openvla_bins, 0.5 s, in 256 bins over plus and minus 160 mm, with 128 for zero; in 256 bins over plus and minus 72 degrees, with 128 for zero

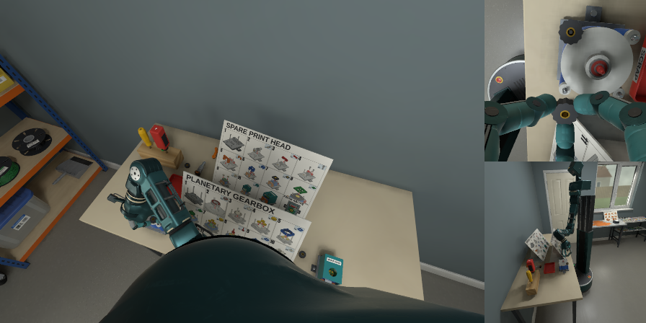R -308 198 745, 0 57 82, 70 -59 41, 20, tips 0 -19 152, 16 9 151, -16 9 152. Base. Camera 861, 0 -57 -82

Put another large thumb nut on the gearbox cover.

128 133 134 127 128 128 9 128 128 128 128 128 128 128 128 128 128 128 128
